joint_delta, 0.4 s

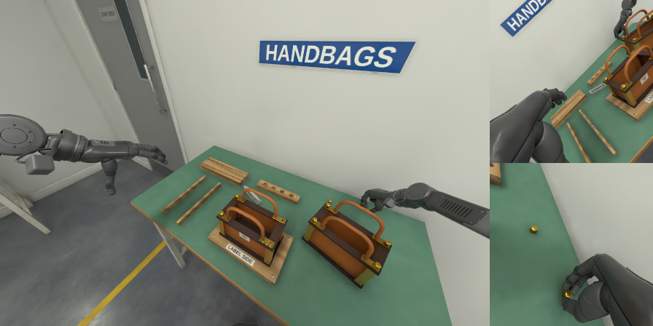R joints 79 60 -106 55 126 -32 -39, 559 -508 815, 0 0 -100, 96 26 0, 8, tips 14 34 124, 24 57 126, 6 58 125, -10 40 60, -21 39 55. L joints 124 84 -107 114 112 -57 -17, 418 308 1102, 12 -13 -98, -70 70 -17, 96, tips 16 25 115, 21 -120 115, 4 -120 117, -13 -121 113, -28 -116 93. Torso joints 305. Base. Camera 94 4 1410, 79 4 -61, 4 -100 0

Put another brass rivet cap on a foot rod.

R559527483545449473557492t501508498i500496498m500497499r500502498l500501499 L500500500500500500500500t500501499m500499500r500500500l500499500 B500500500
